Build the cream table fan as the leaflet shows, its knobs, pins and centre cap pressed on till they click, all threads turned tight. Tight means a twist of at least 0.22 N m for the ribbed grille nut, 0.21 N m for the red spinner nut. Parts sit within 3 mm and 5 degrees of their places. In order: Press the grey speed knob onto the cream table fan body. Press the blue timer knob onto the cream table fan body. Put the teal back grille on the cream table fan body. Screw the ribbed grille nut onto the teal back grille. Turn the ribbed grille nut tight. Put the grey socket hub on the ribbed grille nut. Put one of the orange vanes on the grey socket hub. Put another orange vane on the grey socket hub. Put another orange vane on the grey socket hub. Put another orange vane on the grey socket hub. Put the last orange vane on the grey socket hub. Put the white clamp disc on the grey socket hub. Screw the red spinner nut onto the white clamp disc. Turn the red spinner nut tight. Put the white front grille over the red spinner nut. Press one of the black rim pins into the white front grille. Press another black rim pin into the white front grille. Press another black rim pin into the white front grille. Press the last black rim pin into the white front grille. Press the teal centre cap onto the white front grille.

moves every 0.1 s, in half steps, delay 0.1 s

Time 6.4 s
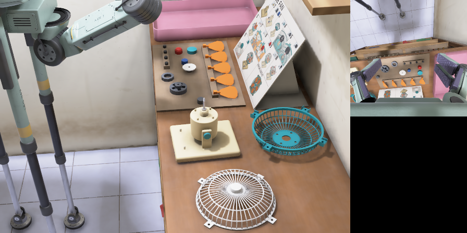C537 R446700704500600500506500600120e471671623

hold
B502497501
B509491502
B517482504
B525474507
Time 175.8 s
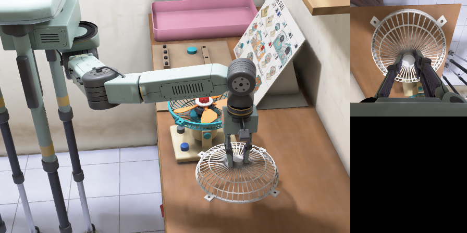C537 R536724517500600500400500494029e451686538

R482392560500498500500e492452516
R474410586
R468436600502498500500
R464458614502496502500e468478502
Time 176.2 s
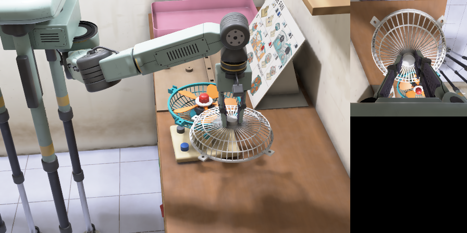C537 R531704534501600499400501493029e446676540

R462476620502496502500e474492496
R462494624502496502500e484506492
R462506622e488508492
R462518620502496500500
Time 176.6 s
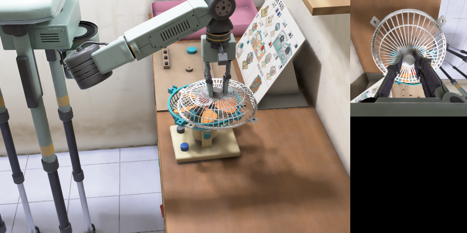C537 R522702561500600499400500490029e441675539

R466526610
R476530580
R484528550
R494518524
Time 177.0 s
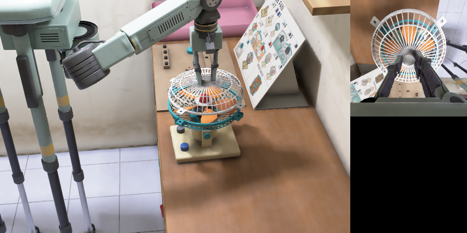C537 R517707579501600499401501489029e440675539

R498508508502498500500
hold
hold
hold
R500510500500500502500
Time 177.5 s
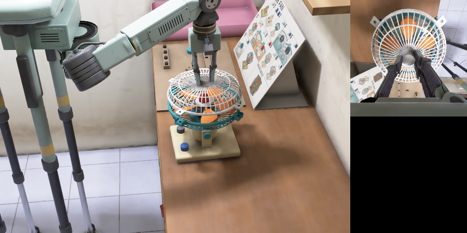C537 R517708580501600500401501488029e441675539

R500522498
R502524498
R502520500
R500516500
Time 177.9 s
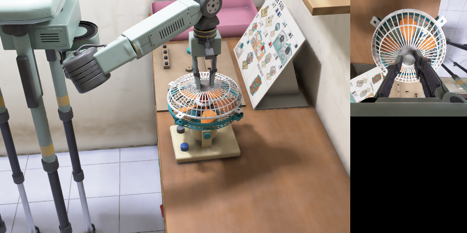C537 R517712579500600500401500488029e441677538

R498512500
R500510500
R500510500
hold
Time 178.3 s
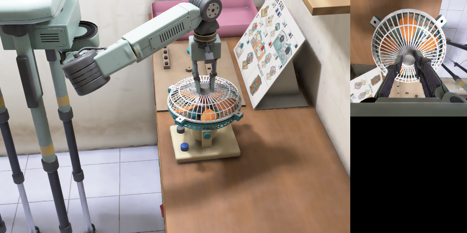C537 R517715579500600500401500488029e440678537

hold
hold
R500500500500500500513
hold
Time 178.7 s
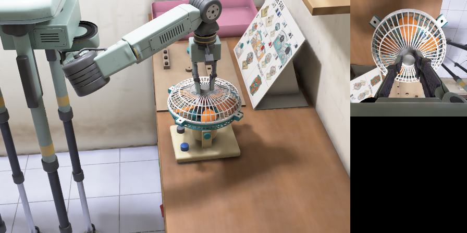C537 R517716579500600500401500488029e440678537

hold
hold
hold
hold
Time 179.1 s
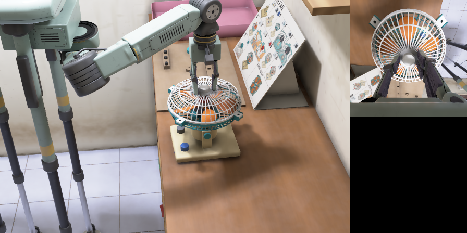C537 R517716579500600500401500488042e440678537

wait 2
R498484510
R494468526500496500482
R486468560500490500500
R478482590500486500500e528482518
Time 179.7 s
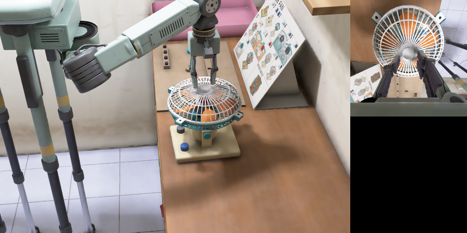C537 R515711586500600500401500485036e442675539

R472500612500484500500e538484522
R470514620500482500500e544484526
R470522624500482500500e558494528
R470528624502482502500e578512530
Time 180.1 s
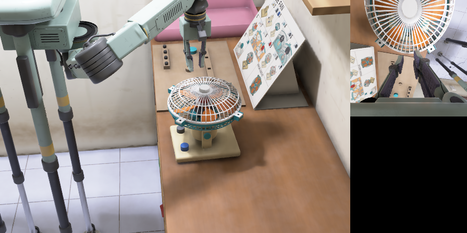C537 R509713611500600499404500472024e452672545

R468534624502480502500e584512538
R470536620502480500500e592520546
R470538622502482500500e594518558
R472538620502482500500e582502570
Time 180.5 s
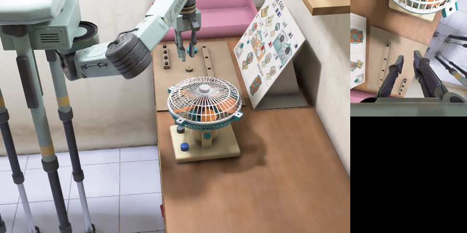C537 R503720638500600499409500459024e471675555

R470540622502482500500e590514582
R470542620502482500500e590522590
R472544618502482500500e576512598
R470544620502482500500e568510608
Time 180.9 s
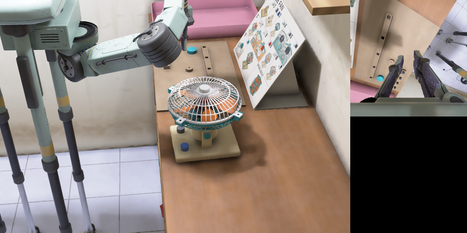C537 R496729664500600499416499446024e490677575

R470544620502482500500e570532616
R472546620502482500500e562538620
R472550620502482500500e544526622
R472550620502482500500e530518622
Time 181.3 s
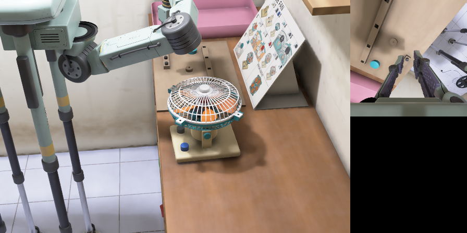C537 R490739690499600499424499435024e502682601

R472548618502482498500e520520622
R474550616502482498500e512526620
R474550614502484500500
R476548606502484500500
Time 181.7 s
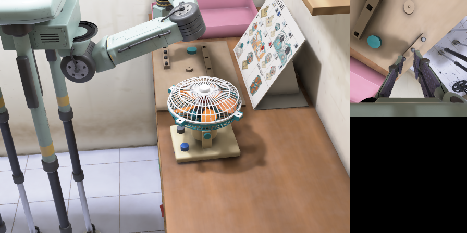C537 R483750715500600499433499426024e505687628

R482538580502488498500
R488528556502492498500
R496514528
hold
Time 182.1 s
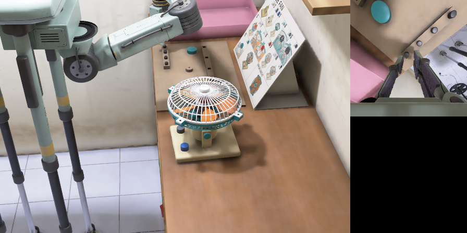C537 R480756728500600499438499422024e504691642

R502500500502500500500
hold
R502502500
R502508502
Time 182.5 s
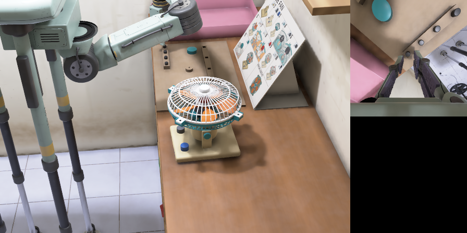C537 R480756728500600500438500422024e504691641

R504516502
R502518502
R500516500
R500512500
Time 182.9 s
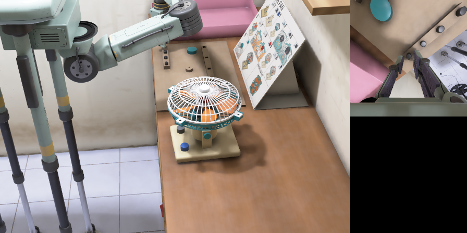C537 R481759729500600500438500422024e504693641

R500510500
hold
hold
R500500500500500500476
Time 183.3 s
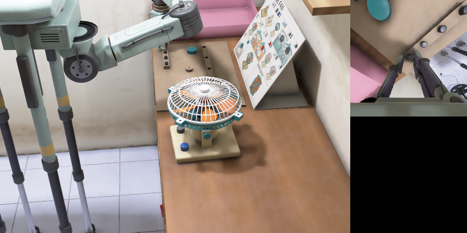C537 R481761729500600500438500422024e504693642

hold
hold
hold
hold
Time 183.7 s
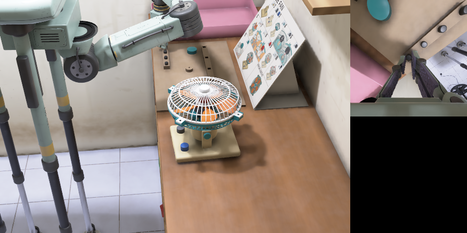C537 R481761729500600500438500422013e504693642

hold
hold
hold
hold
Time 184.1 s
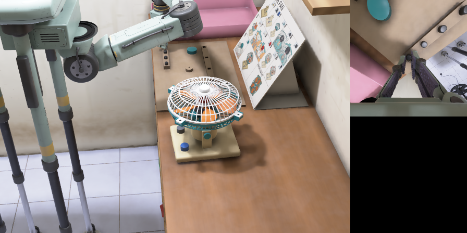C537 R481761729500600500438500422012e504693642

hold
R500486500
R500470500
R502458494
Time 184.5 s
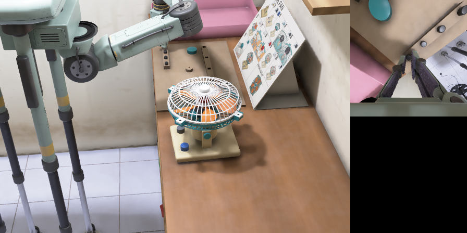C537 R481758729500600500438500422012e504692641

R502448482500502500500
R504436456500504500500
R506426430500506500500e504466428
R510426408500510502500
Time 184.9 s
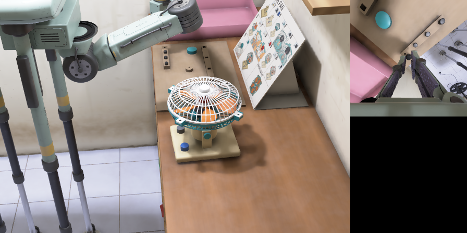C537 R482744719501600501436501423012e504685631

R510436398498510502500
R510444392498510500500
R510446386498512500500e486480388
R512450382498512502500e482494386
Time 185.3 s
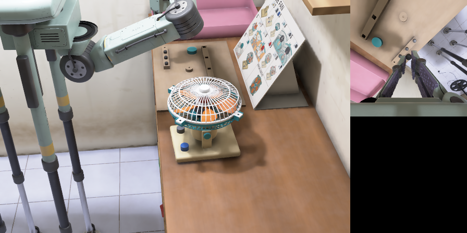C537 R484731696501600501430501429012e502679607

R512456384498510502500
R510460384498512502500
R510462382498512500500e460506388
R512466378498512500500e454516390
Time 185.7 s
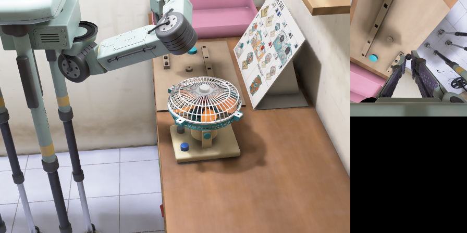C537 R486722671501600501424502435012e495679582

R512470378498512502500e448522394
R512472378498512502500e424504392
R512474380498512502500e412498398
R512476378498512502500e398496404
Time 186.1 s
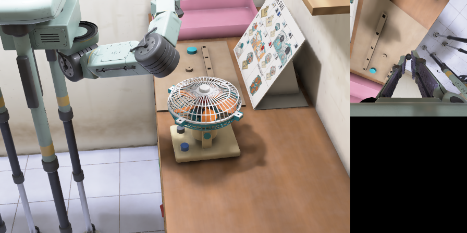C537 R488715644500600501418501442012e479681558

R512480374498512500500e388500410
R512486376498512500500e382500422
R512492376498512500500e378500434
R510502380498512500500e382502448
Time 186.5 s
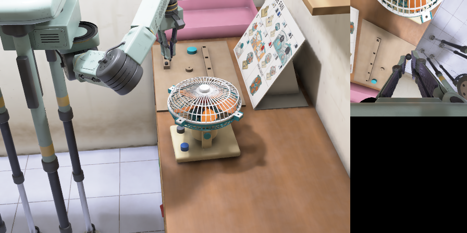C537 R491712617500600501413501450012e453682541

R510512392498510500500e392500462
R508520420500508500500e422504476
R506524454
R504518478498502500500
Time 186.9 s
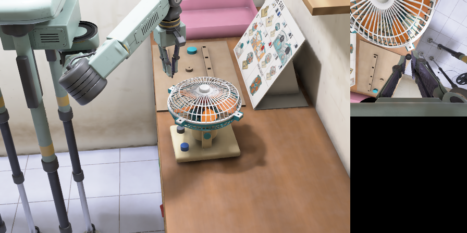C537 R492716600500600501411501455012e437684534

hold
hold
R500500500
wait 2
R500510500e492498500
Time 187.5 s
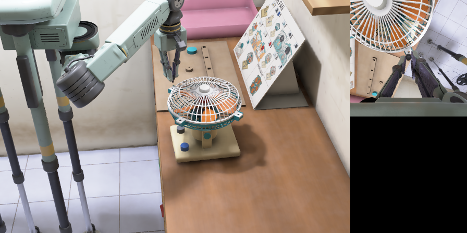C537 R492717599500600500410500456012e436684534

R500520500e486494500
R500522500e484490500
R500518500e486488502
R500516500e488494500
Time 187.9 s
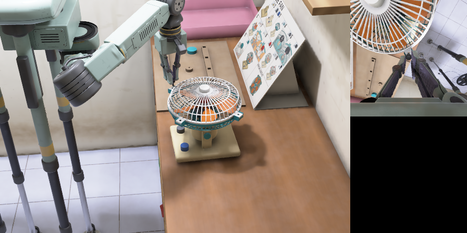C537 R492721599500600500410500456012e433682534

R500514500e496504498
R500514500
R500516500
R502520500
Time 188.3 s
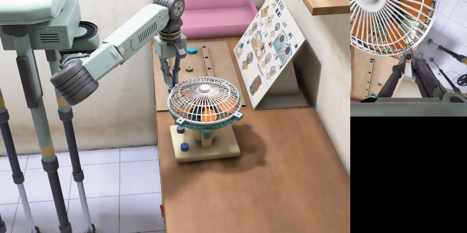C537 R492723599500600500410500456012e433683534

R502518500
R502522500
R502524500
hold
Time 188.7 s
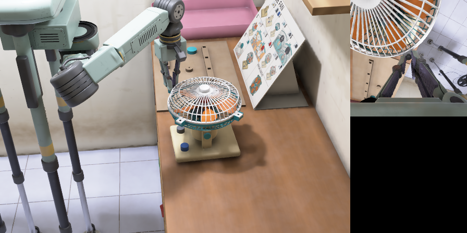C537 R492726599500600500410500456012e433684534

R502520500
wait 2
R502510500
R502500500
R502498500
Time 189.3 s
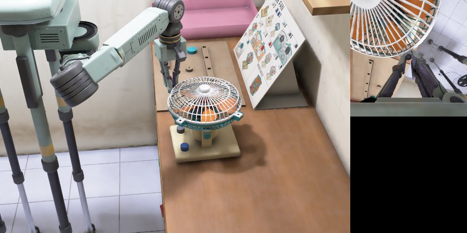C537 R492726599500600500410500456012e433684534

hold
hold
R500498500500500500510
R500498500500500500505
hold
